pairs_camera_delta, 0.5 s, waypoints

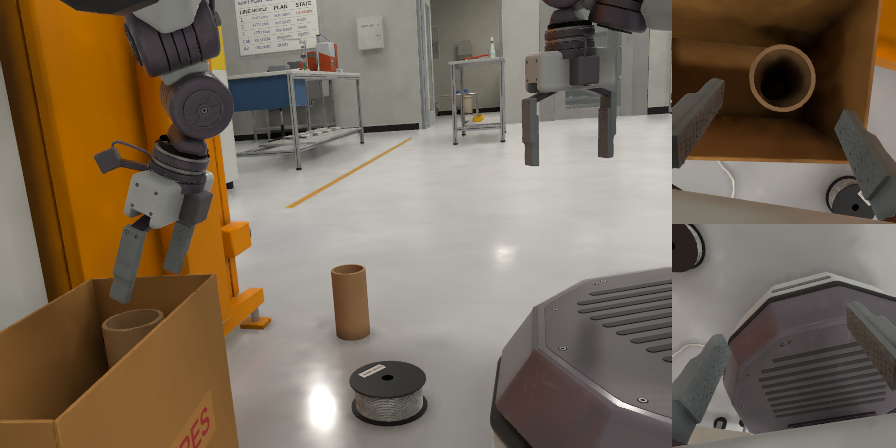R 329 -101 827, 8 97 21, 98 -12 18, 104. L -230 64 722, -33 89 32, 28 -23 93, 100. Camera 513, -8 -97 -21

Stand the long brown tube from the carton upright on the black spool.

R: position x=+0 y=+0 z=+0 | L: position x=-19 y=+15 z=+8 rotation rx=+0.0 ry=+0.0 rz=-0.1
